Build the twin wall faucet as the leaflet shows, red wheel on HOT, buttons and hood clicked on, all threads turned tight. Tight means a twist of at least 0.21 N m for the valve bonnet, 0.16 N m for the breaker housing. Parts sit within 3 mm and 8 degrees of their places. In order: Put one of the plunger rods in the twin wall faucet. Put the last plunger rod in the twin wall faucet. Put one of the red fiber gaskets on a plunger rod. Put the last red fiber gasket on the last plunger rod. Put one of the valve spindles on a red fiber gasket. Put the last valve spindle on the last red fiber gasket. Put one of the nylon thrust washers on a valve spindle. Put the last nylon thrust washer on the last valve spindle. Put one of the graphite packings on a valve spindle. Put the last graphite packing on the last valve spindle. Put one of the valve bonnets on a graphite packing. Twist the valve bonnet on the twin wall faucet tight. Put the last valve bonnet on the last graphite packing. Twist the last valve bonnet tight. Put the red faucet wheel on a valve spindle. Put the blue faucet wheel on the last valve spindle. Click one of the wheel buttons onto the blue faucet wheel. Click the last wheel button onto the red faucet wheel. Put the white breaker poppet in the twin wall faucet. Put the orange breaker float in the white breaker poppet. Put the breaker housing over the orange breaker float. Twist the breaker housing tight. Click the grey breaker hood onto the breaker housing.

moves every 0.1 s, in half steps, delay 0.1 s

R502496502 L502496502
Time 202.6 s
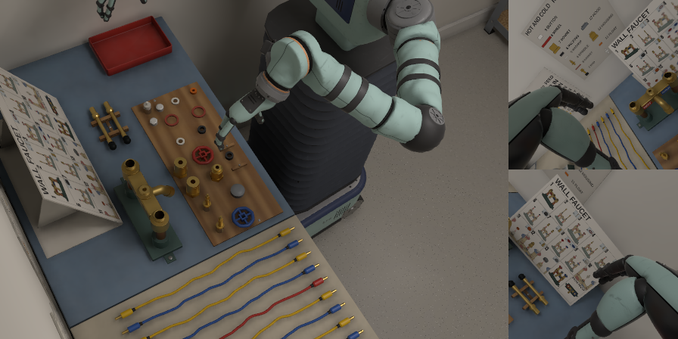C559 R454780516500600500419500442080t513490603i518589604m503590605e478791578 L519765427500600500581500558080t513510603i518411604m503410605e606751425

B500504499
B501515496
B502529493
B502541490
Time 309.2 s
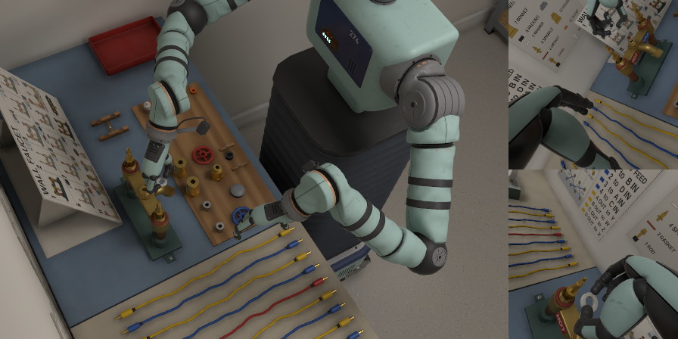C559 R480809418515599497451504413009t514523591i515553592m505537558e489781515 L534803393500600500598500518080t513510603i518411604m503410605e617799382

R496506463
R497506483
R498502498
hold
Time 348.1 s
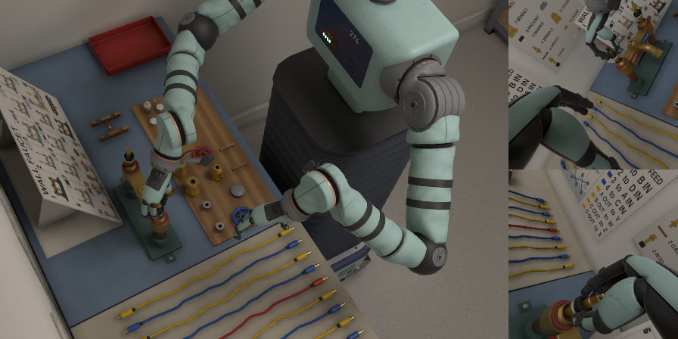C559 R479820410501600498451498413021t512518605i520552606m505551605e496782505 L534803393500600500598500518080t513510603i518411604m503410605e617799382

Rt500498500
Rt500501500i500504500
hold
hold
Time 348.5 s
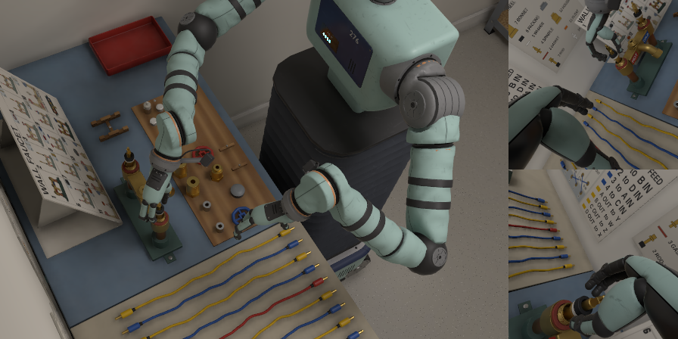C559 R479820410501600497451498413036t512515605i520563605m505563605e496782505 L534803393500600500598500518080t513510603i518411604m503410605e617799382

R502490502
R502480502
R501462504t500496500i500504500m500505500
R501442504
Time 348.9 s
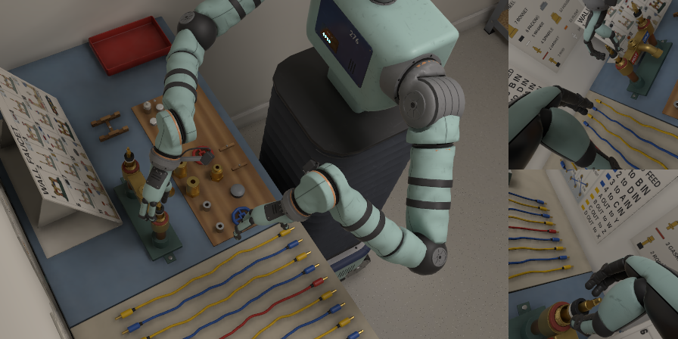C559 R479817410501600497451498413035t513515605i520563605m505563605e496782505 L534803393500600500598500518080t513510603i518411604m503410605e617799382

R504440525500502500500
R511452558500504500500m500501500
R517484582502506500500e471514566
R516526588502508500500
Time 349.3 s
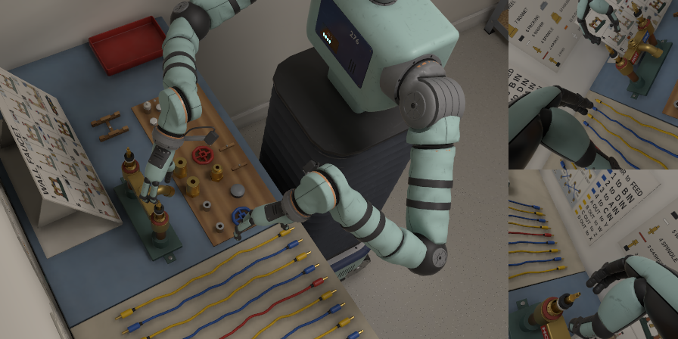C559 R481806418500600497449498414043t512511605i520567605m505568605e491779510 L534803393500600500598500518080t513510603i518411604m503410605e617799382

R517554584502508498500
R516566579502508498500
R516570577504508499500
R518570576504508499500
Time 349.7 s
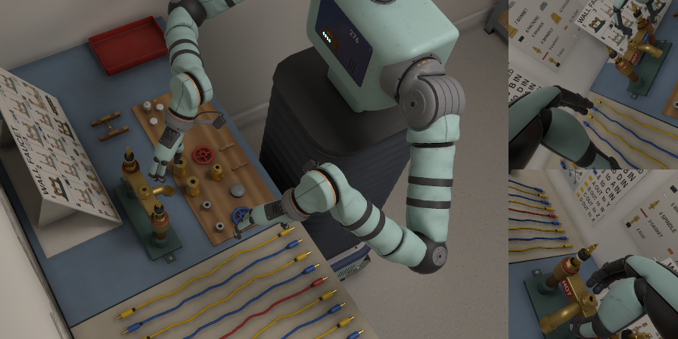C559 R484818435500600498444498418043t512511605i520567605m505568605e489788526 L534803393500600500598500518080t513510603i518411604m503410605e617799382

R516568576502508500500
R516570576502508500500
R515568569502506500500
R511560556502506500500
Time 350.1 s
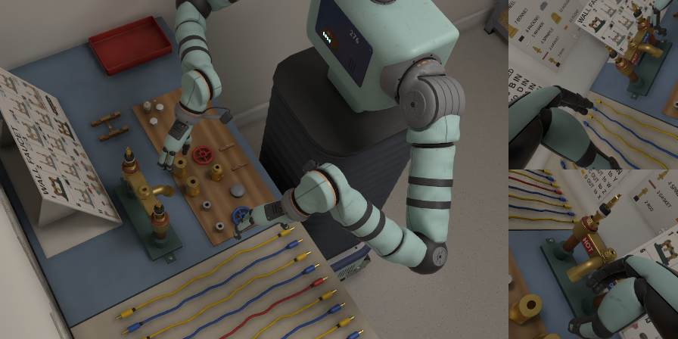C559 R487834452500600499439499421043t512511605i520567605m505568605e492798542 L534803393500600500598500518080t513510603i518411604m503410605e617799382

R508548540
R506532523
R504518513500502500500
hold
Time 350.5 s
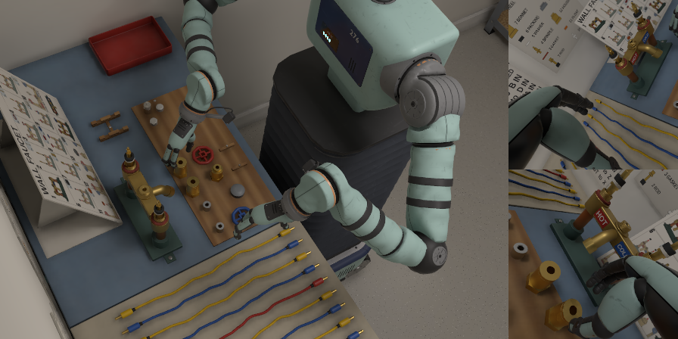C559 R489844459500600500437499422043t512511605i520567605m505568605e496803551 L534803393500600500598500518080t513510603i518411604m503410605e617799382

hold
hold
R500508502502500498500
R499520504
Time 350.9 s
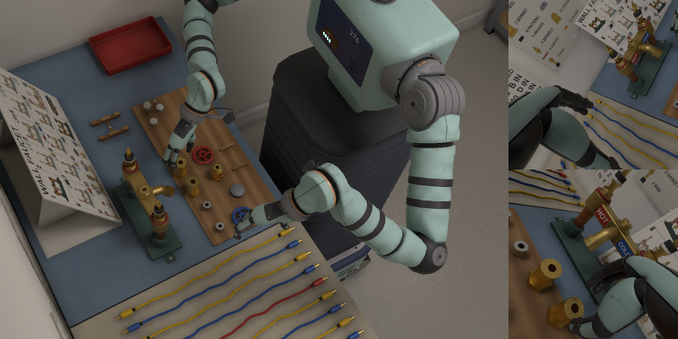C559 R489844459500600500436500423043t512511605i520567605m505568605e497803552 L534803393500600500598500518080t513510603i518411604m503410605e617799382

R499532504
R502538502
R502530500
R502518502
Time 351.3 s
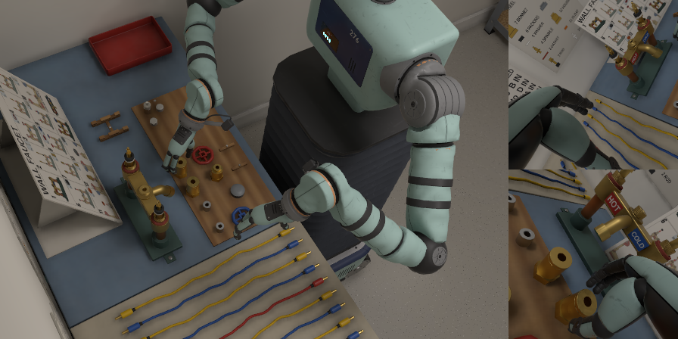C559 R488852459500600501436501423043t512511605i520567605m505568605e499805552 L534803393500600500598500518080t513510603i518411604m503410605e617799382

hold
R500500502
hold
Rt500506500i500495500m500495500
hold
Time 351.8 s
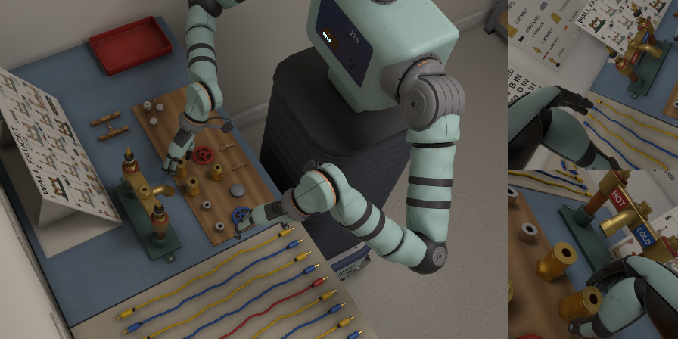C559 R488854460500600501436501423043t512511605i520567605m505568605e499806552 L534803393500600500598500518080t513510603i518411604m503410605e617799382

Ri500495500m500495500
Rt500505500i500496500m500495500
Rt500504500i500496500m500495500
Rt500504500i500496500m500495500
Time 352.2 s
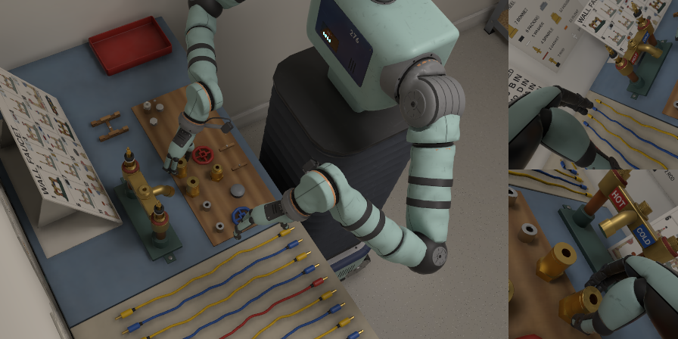C559 R488854460500600501436501423031t513517605i520561605m505562605e499806552 L534803393500600500598500518080t513510603i518411604m503410605e617799382

Rt500499500i500496500m500495500
Rt500503499i500499500m500499499
Rt501509498i500498500m500497499
Rt501516496i499496499m500496498
R502492502t501516496i499494498m500494498
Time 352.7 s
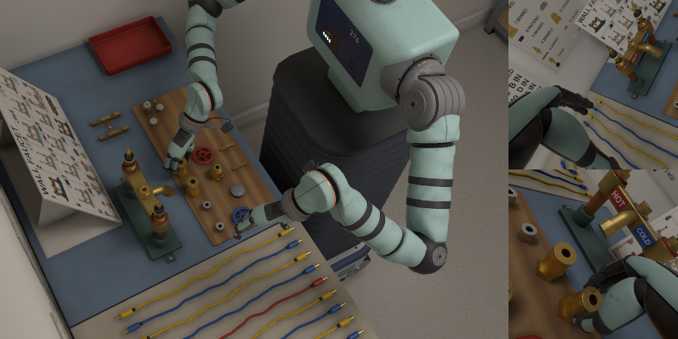C559 R488854460500600501436501423027t513519604i520558605m505558605e499806552 L534803393500600500598500518080t513510603i518411604m503410605e617799382

R502482500t501515496i499492498m500492497
R498468498e484486497
R492452497
R485432492
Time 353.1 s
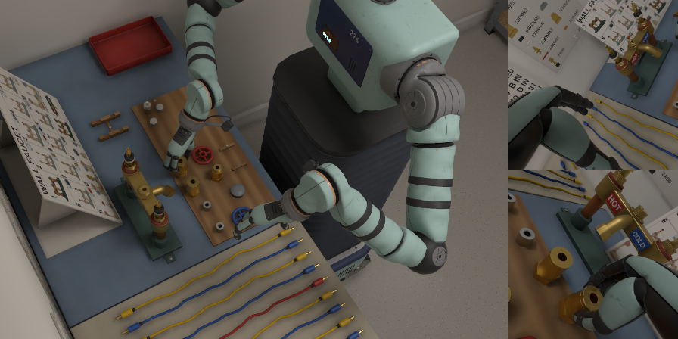C559 R488851459500600501436501423025t513521604i520558605m506558605e498805552 L534803393500600500598500518080t513510603i518411604m503410605e617799382

R476414488
R470404483
R465400480
R463400480
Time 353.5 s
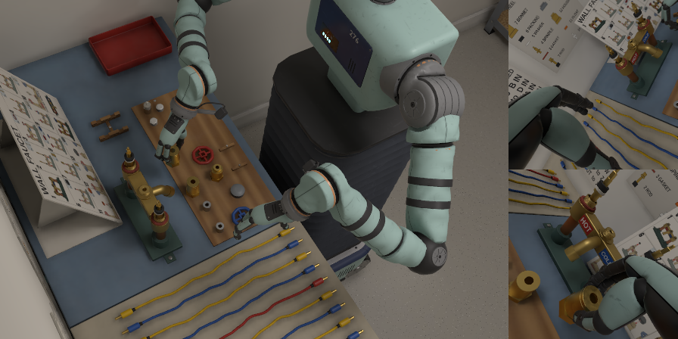C559 R483834456500600501436501423025t513521604i520558605m506558605e492798548 L534803393500600500598500518080t513510603i518411604m503410605e617799382

R463400478
R461400478
R457404477
R451420474
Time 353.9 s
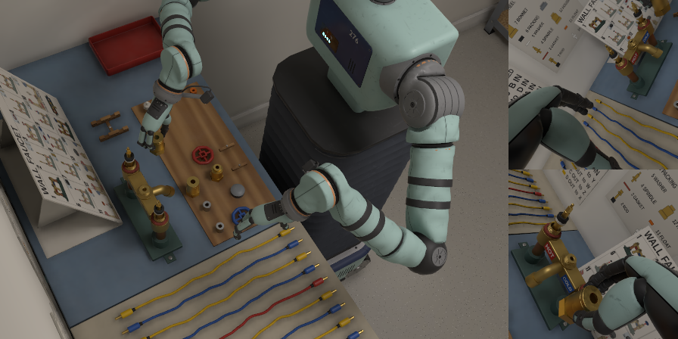C559 R474812451500600501436501423025t513521604i520558605m506558605e485786541 L534803393500600500598500518080t513510603i518411604m503410605e617799382

R446442469
R452466472
R466486483
R481496491
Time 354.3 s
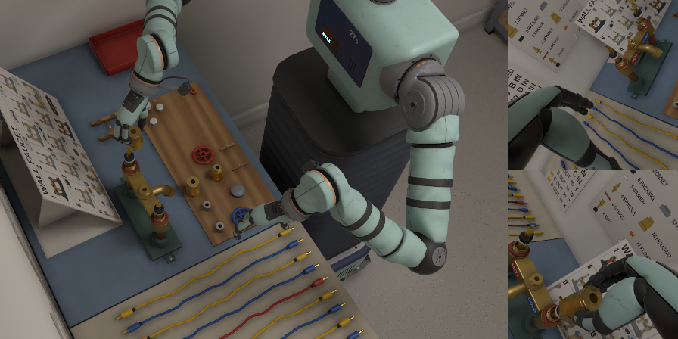C559 R463800444501600501436502423025t513521604i520558605m506558605e482776533 L534803393500600500598500518080t513510603i518411604m503410605e617799382

R494498499
hold
hold
hold
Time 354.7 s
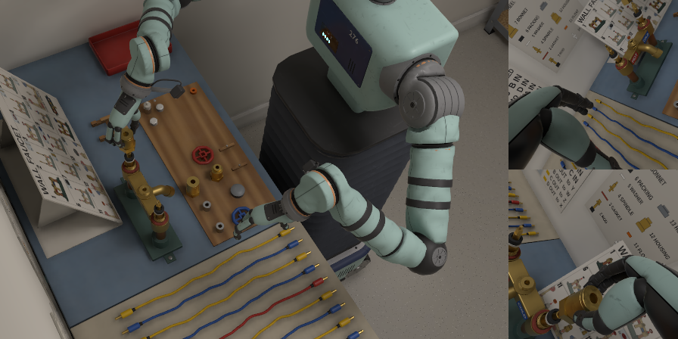C559 R460800443500600501436501423025t513521604i520558605m506558605e482776532 L534803393500600500598500518080t513510603i518411604m503410605e617799382

R501504504498500502500
R503512509496500501500
R503518507
R501524504
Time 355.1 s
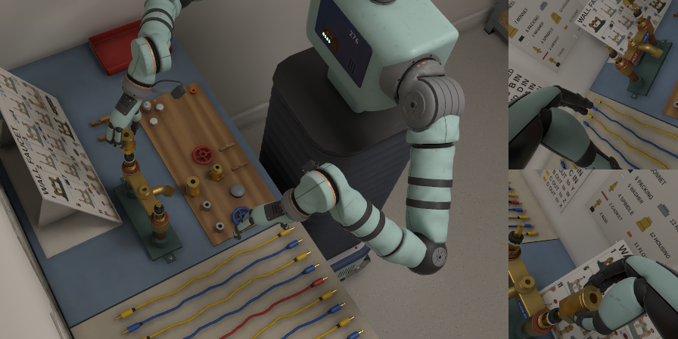C559 R460801443500600499436499423025t513521604i520558605m506558605e482777533 L534803393500600500598500518080t513510603i518411604m503410605e617799382

R502526502
R502526500
R502526502
R502526502
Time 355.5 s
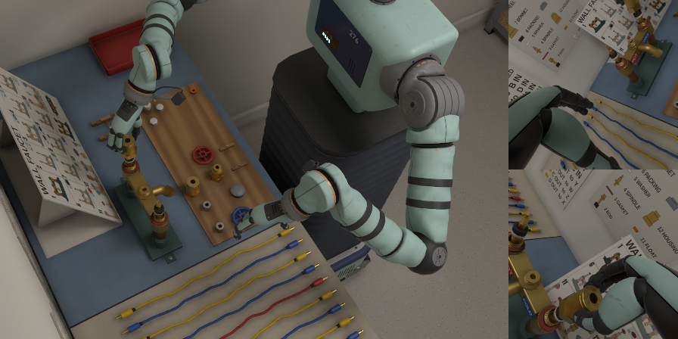C559 R461808443500600499436499423025t513521604i520558605m506558605e484781534 L534803393500600500598500518080t513510603i518411604m503410605e617799382

R502526502
R502526502
R502524500
R502524500
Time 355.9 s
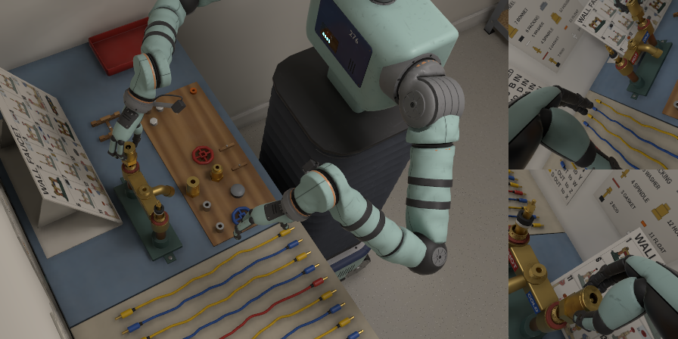C559 R461814443500600499436499423025t513521604i520558605m506558605e485784534 L534803393500600500598500518080t513510603i518411604m503410605e617799382

R502522502
R502516502
R501510504
hold
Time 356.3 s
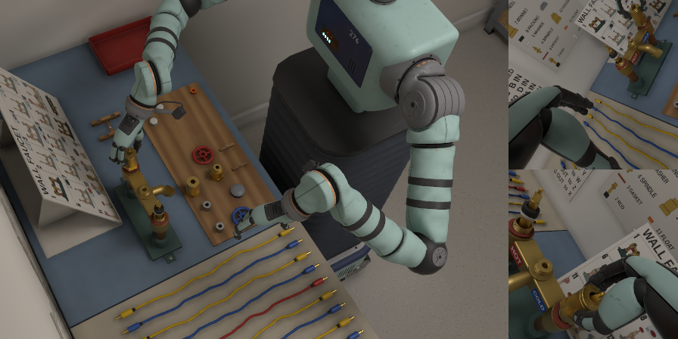C559 R461819443500600499436499423024t513521604i520558605m506558605e486787534 L534803393500600500598500518080t513510603i518411604m503410605e617799382

hold
hold
R499498504
R499490504
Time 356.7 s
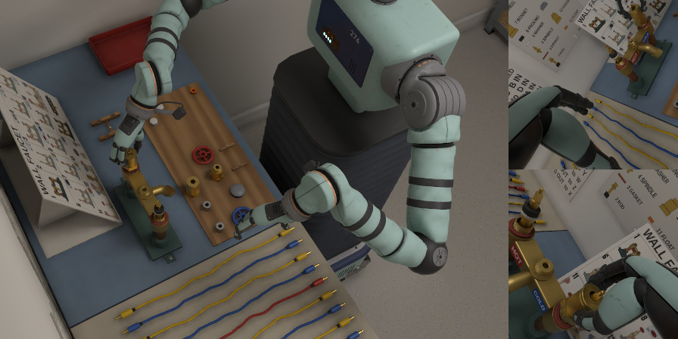C559 R461819443500600499436499423024t513521604i520558605m506558605e486787534 L534803393500600500598500518080t513510603i518411604m503410605e617799382

R499480504
R501470504
R504466503
R504466503
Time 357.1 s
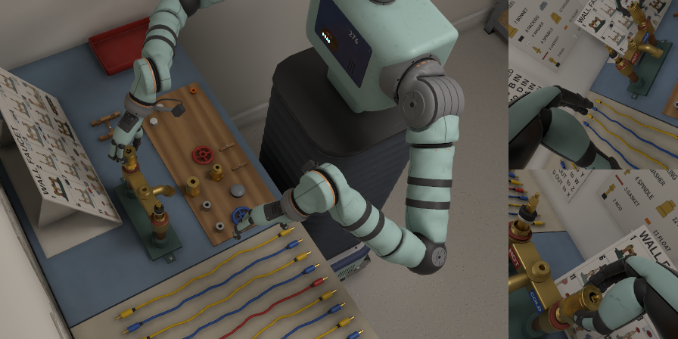C559 R461816443500600499436499423024t513521604i520558605m506558605e485785534 L534803393500600500598500518080t513510603i518411604m503410605e617799382

R502468502
R502468500
R502470500
R502470502
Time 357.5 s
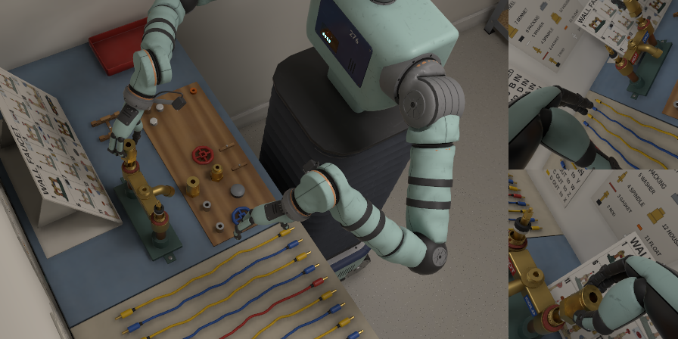C559 R461809443500600499436499423024t513521604i520558605m506558605e484782534 L534803393500600500598500518080t513510603i518411604m503410605e617799382

R502468502t502514497i499492498m499493498
R502468502
R502472502
R502478502
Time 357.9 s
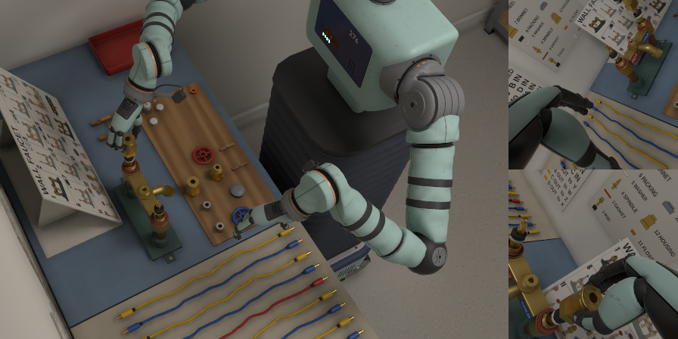C559 R461803443500600499436499423025t513521604i520558605m505557605e483779533 L534803393500600500598500518080t513510603i518411604m503410605e617799382

R502486502
hold
hold
hold
R499498508498500498500
